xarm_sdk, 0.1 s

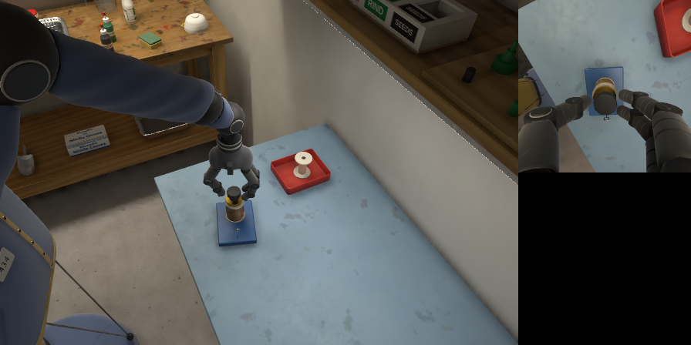R 691 132 135, 1 0 -100, 98 -19 0, 44, tips 0 -34 176, 15 33 178, -15 32 178. Base. Camera 612 -593 1017, 14 66 -74, 98 -20 1
arm.set_servo_cartesian([690.6, 131.9, 134.7, 179.7, -0.3, 78.8])
arm.set_gripper_position(246)
arm.move_thumb(0.0, -33.9, 176.5)
arm.move_index(15.2, 32.9, 178.1)
arm.move_middle(-15.2, 32.4, 177.9)
base.move(0.0, 0.0, 0.0)

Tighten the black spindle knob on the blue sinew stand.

arm.set_servo_cartesian([690.7, 131.7, 134.8, 179.8, -0.4, 78.5])
arm.set_gripper_position(240)
arm.move_thumb(0.0, -32.9, 176.4)
arm.move_index(15.2, 31.3, 178.0)
arm.move_middle(-15.2, 32.2, 177.8)
